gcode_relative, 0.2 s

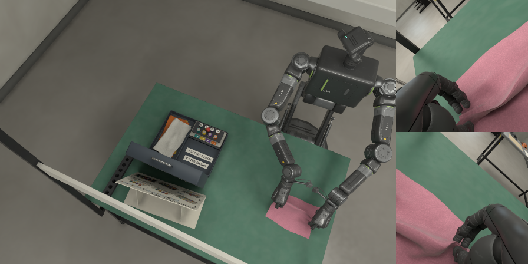R 674 -78 860, 1 1 -100, 100 -5 1, 1, tips 16 41 122, 23 57 124, 6 57 123, -11 43 56, -22 42 51. L 695 117 825, 2 -2 -100, -98 21 -2, 19, tips 15 -30 124, 23 -64 125, 6 -64 125, -10 -40 66, -22 -39 59. Base. Camera 1227 -305 2564, -41 -18 -90, -38 93 -1

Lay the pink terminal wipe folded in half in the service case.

T1 G91 G1 X0.0 Y0.0 Z0.0 A0.0 B0.0 C0.0 S0.0
T2 G91 G1 X-1.7 Y-0.6 Z-1.5 A0.0 B0.0 C0.0 S12.4
T2 M100 (thumb) 0.1 -2.7 0.0
T2 M100 (index) 0.0 3.6 0.1
T2 M100 (middle) 0.0 2.8 0.1
